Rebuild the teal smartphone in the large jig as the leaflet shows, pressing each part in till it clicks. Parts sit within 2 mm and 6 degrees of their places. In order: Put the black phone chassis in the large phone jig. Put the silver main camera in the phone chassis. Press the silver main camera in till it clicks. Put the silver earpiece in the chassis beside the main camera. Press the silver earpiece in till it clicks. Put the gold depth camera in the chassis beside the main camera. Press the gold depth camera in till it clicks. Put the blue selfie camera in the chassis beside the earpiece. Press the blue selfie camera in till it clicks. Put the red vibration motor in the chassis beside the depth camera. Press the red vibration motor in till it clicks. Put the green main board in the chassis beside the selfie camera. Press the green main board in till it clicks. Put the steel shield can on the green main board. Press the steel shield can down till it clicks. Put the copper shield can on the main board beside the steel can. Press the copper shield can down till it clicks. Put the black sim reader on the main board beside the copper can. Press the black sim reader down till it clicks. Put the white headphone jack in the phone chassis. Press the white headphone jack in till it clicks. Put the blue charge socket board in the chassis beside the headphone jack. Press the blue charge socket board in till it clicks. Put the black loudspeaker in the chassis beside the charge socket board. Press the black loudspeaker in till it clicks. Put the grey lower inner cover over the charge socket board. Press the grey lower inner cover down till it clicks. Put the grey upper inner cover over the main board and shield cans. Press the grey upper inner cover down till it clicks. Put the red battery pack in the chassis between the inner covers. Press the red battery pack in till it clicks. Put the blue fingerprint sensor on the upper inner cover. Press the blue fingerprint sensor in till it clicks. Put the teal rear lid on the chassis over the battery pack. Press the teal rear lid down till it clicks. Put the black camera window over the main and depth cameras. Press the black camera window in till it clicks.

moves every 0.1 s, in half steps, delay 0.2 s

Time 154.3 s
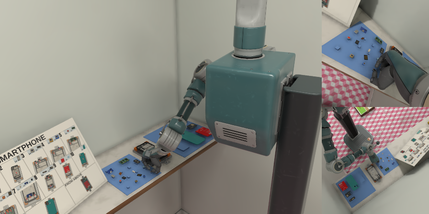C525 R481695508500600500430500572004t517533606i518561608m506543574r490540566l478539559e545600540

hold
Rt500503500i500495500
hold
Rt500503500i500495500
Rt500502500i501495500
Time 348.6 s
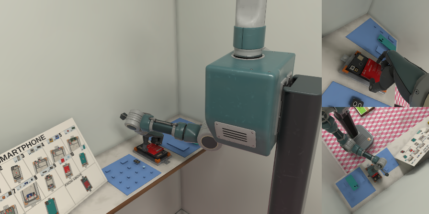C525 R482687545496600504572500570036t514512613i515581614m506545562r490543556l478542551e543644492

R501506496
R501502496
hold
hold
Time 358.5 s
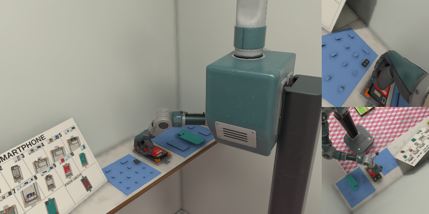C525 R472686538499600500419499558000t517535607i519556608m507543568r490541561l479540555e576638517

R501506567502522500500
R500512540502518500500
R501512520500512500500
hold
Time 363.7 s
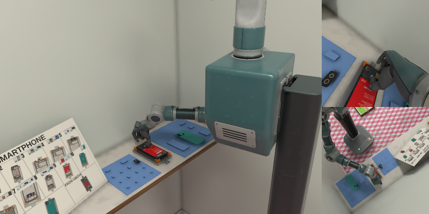C525 R469688557499600500427500569044t514505616i515584617m506543574r490540566l478539560e569636520

R554478515500462502500t501492501i500511501
R560488520500460502500t502500500i500510498
R560496518500460500500t502501501
R560498518500460500500t501501501
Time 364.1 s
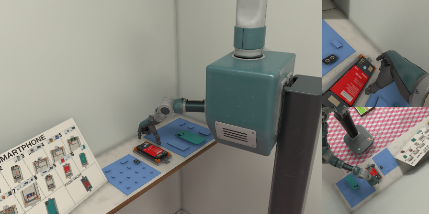C525 R479683560499600500413499549071t514486622i515602625m506543574r490540566l478539560e581629527

R560498518500460502500
R562500518498460502500
R562498518498460500500
R562498518500460500500
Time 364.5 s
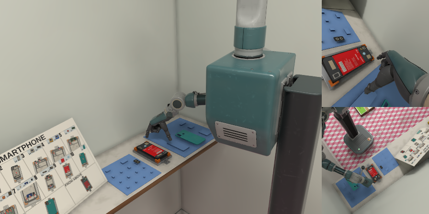C525 R491683564498600500403498523072t515487623i515605623m506543574r490540566l478539560e592620533

R560498518500458500500
R560498518500458502500
R558496518500460502500
R560498516500460502500
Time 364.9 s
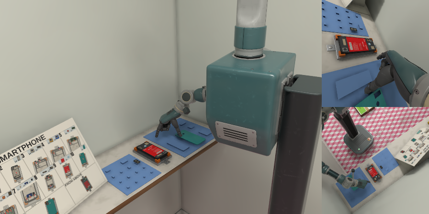C525 R503683568498600500400498495072t515487623i515605623m506543574r490540566l478539560e598615535

R560498516500460500500
R560500516500458500500
R560500518500458500500
R560504518500458500500
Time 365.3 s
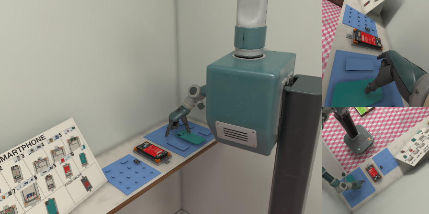C525 R516683572498600500405498468072t515487623i515605623m506543574r490540566l478539560e600613535

R554508515500460500500
R543516511500460500500
R529520507500464500500
R514520500500468500500
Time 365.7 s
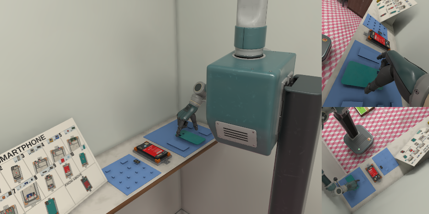C525 R526685576498600499418498443072t515487623i515605623m506543574r490540566l478539560e597613536

R506512499500478498500
R503506496
hold
hold
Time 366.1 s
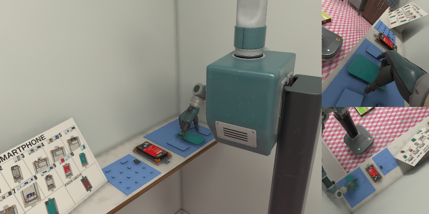C525 R528688577498600499428498430072t515488623i515605623m506543574r490540566l478539560e591615537

hold
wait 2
Ri501500500m500500502
Ri504501501m500503518
Ri507501501m499521540
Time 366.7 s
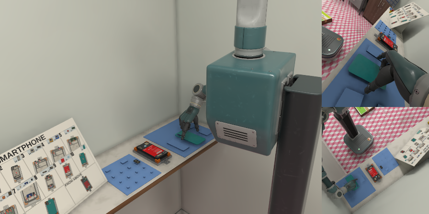C525 R528689577499600499428498430072t515488623i515605623m506543575r490540566l478539560e592615537

Ri507500501m499545546
Rm501554531
Ri502500500m502543510
Rm501523500
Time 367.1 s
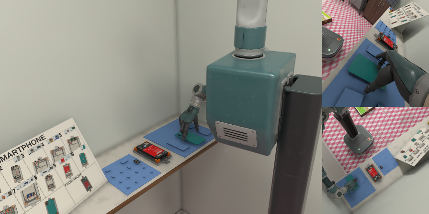C525 R528689577499600499428498430092t515488623i523605624m505584625r490540566l478539560e592615537

hold
Rt500502501i501498501m500499500
Rt500507502i501493501m500491500
Rt500511501i500490500m500488500
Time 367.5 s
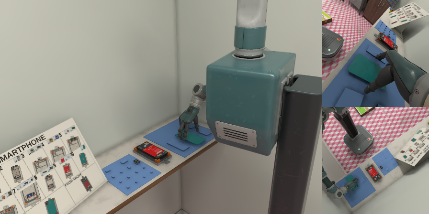C525 R528689577499600499428498430096t515488623i523604625m506606625r490540566l478539560e592615537

Rt500506502i500498500m500498500
Rt500499500i500502499m500499500
Rt500500499i500498500m500498500
Rt500500499
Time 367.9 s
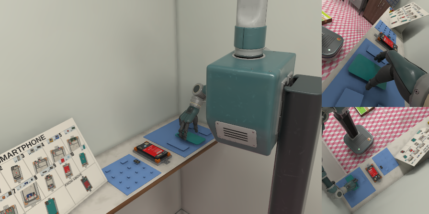C525 R528689577499600499428498430087t515496625i524598626m506598625r490540566l478539560e592615537

Rt500502499
Rt500503500i500499500
Rt500512502i500494501m500494500r500500499l501500499
Rt500501500i500500499m500499500r499500500l501500500
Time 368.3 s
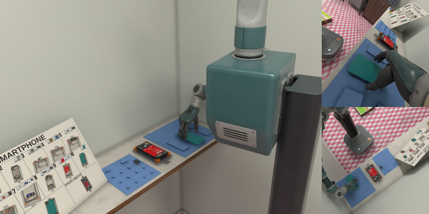C525 R528689577499600499428498430082t515497624i524594626m506594625r490540566l478539560e592615537

Rt500506500i500498500m500498500
Rt500496499i500503500m500503500r500500501
Ri500502500
R501500496
R501506496
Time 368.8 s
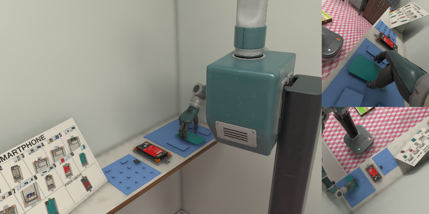C525 R528689577499600499428498430076t515502625i524593626m506593625r490540566l479539560e592615537

R501514496
R501516496
R500512498
R500504498502500500500
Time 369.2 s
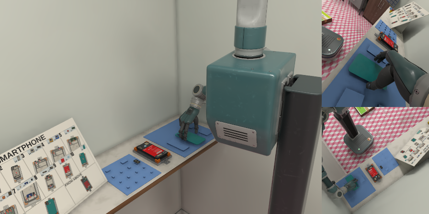C525 R528691576499600499428498430079t515500625i524594625m506594625r490540566l479539560e590616536

hold
hold
hold
Rt500504500i500495500m500496500
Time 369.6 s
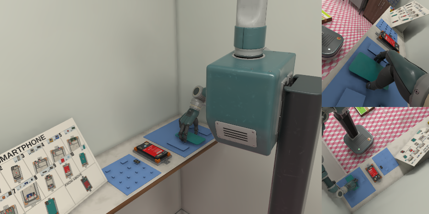C525 R528692577499600499428498430079t515500625i524594625m506594625r490540566l479539560e590616536

Rm500495500
Rt500504500i500495500m500495500
Rt500504500i500495500m500495500
Rt500504500i500495500m500495500
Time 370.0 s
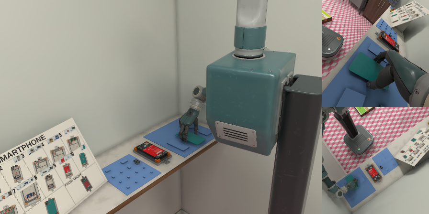C525 R528692577499600499428498430071t515503625i524589625m506589625r490540566l479539560e590616536

Rt500501500i500499500m501500500
Rt500506500i500498500m500499499r500500499l500500499
Rt500512500i500496500m500496499r500500497l500500497
Rt500514500i499494500m500494499
Rt501513500r500500497l501500497
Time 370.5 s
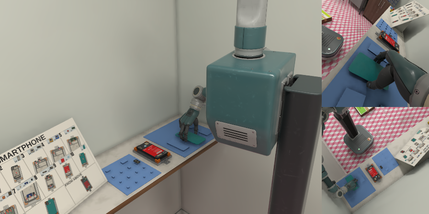C525 R528692577499600499428498430068t515504624i524588625m506588625r490540565l479539559e590616536

Rt501514500i499492500m500492500r500500497l501501497
Rr500500497
Rr500500497l500500498
Ri500492500r500500497l500500498
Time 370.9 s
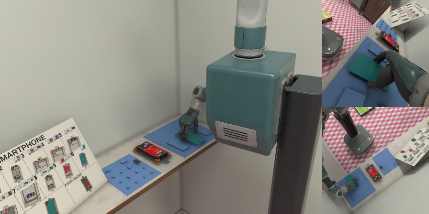C525 R528692577499600499428498430067t515505624i523587625m506587625r490540561l479540555e590616536

R501490496
R501478496
R489464490r499501498l500501498
R477458480e509484508
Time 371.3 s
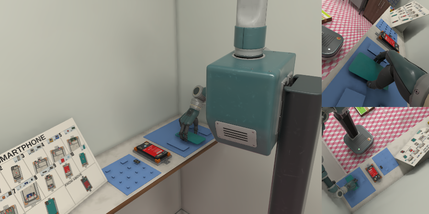C525 R528690577499600499428499430067t515505624i524587625m506587626r491540558l479540553e591615536

R449466463e497492506
R427478450r500502499l500501499e484504501
R411490437
R411494437
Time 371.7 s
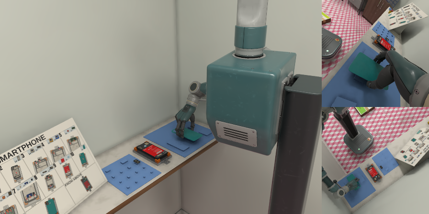C525 R519684571499600499428499430067t515505624i524587625m506587626r490541556l478541551e592614537

R411498435
R411498437
R411498437
R411498437
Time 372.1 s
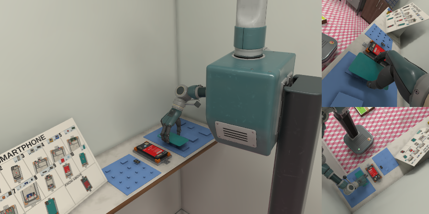C525 R501684558499600499428499430067t515505624i524587625m506587626r490542556l478542551e583618536

R420502442
R431502450
R451508464
R470510475
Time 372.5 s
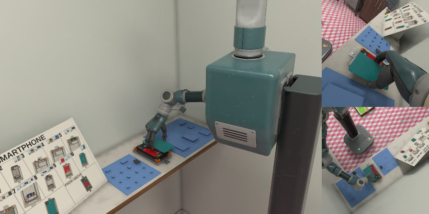C525 R485684548499600499428498430067t515505624i524587625m506587626r490542556l478542551e573622533

R488510486
hold
R500500498
Rt502515500r500501500
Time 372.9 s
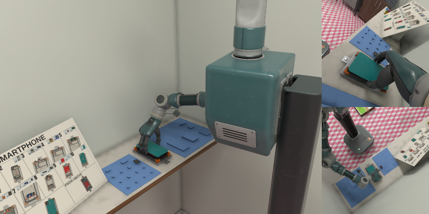C525 R481686545498600499428498430067t515505624i524587625m506587626r490542556l478542551e569624532

hold
hold
hold
R501500496
R501502496
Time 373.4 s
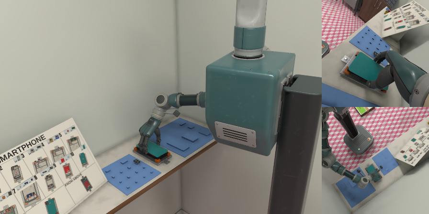C525 R480686545498600499428498430067t516505625i524587625m506587626r490543556l478542551e569624532

R501506496
R500510498
hold
hold
hold
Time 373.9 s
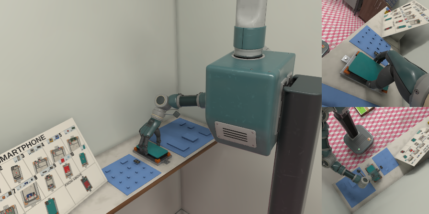C525 R480688545498600499428498431067t516505625i524587625m506587626r490543556l478542551e569624532

Rt500511500i500494500m500495499
Rt500504500i500498500m500498500
Rt500499500i500501500m500501500
Rt500499500m500501500
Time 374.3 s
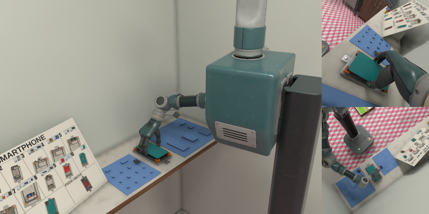C525 R480688545498600499428498431068t516504624i524587625m506587625r490543556l478542551e569624532

Rt500499500i500502500m500502500
Rt500498500i500503500m500503500
Rt500496500i500504500m500504500
Rt500497500i500504500m500504500r500499502l500499501
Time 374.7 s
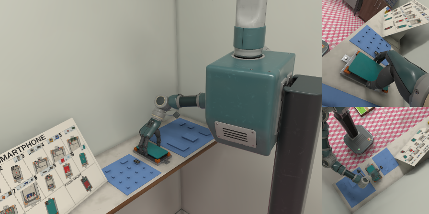C525 R480688545498600499428498430072t516502624i524589625m506589626r490543556l478542551e569624532

Rt499500500l500499503
Rt499501500r500498506l501498506
Rr500499504
R501492496l500499502
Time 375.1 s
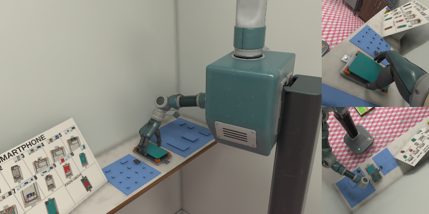C525 R480688545498600499428498430079t516500624i524593625m506593626r490542558l478541553e569624532

R501484496r500500502l500500502e503490509
R500480498
R500480498r500500502
R501486496500502500500r500500502l500500502
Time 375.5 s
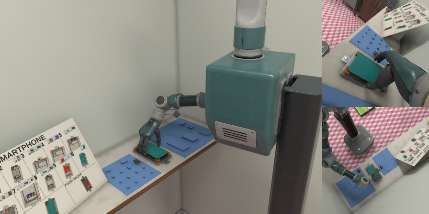C525 R480686545498600499428498430078t515500624i524593625m506593626r490541562l478539557e569623533

Rr500500502
hold
Rr500499501l501500501
hold
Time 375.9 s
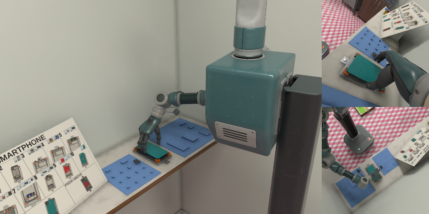C525 R480684545498600499427498431078t515500624i524593625m506593626r490541565l478539559e570622533

Ri499501500m500499500
Rt500497500i498504500m499487497
Rt500493500i495508500m498464482
Rt500490499i493510499m499457463
Rt500491498i494507498m501467459
Rt500495499m501486472
